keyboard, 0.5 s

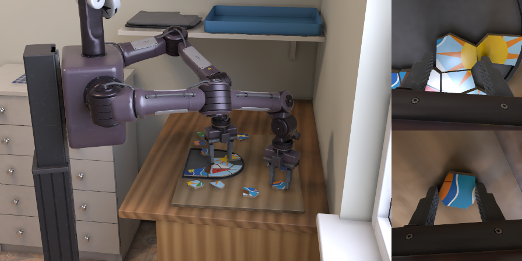R 281 854 1546, 0 100 0, 82 0 -57, 47. L 89 844 1718, 1 100 0, 94 0 35, 61. Base. Camera 883, 0 39 92, 100 0 0

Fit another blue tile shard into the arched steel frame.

R> a6 r19 w5 q2 x12 L> r14 w7 e1 z6
